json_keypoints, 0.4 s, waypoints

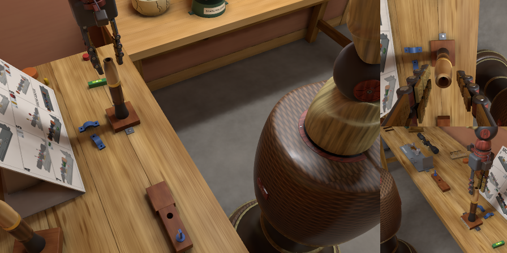R 513 -339 1089, -1 1 -100, -99 -16 1, 43. Camera 521 362 1632, -19 -60 -77, -95 32 -1
{"arm": {"points": [514.5, -339.6, 1208.8, 544.5, -334.0, 1088.5, 482.1, -343.8, 1089.1]}}

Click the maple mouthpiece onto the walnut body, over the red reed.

{"arm": {"points": [499.7, -330.3, 1271.4, 549.5, -321.7, 1151.1, 448.3, -337.6, 1151.7]}}
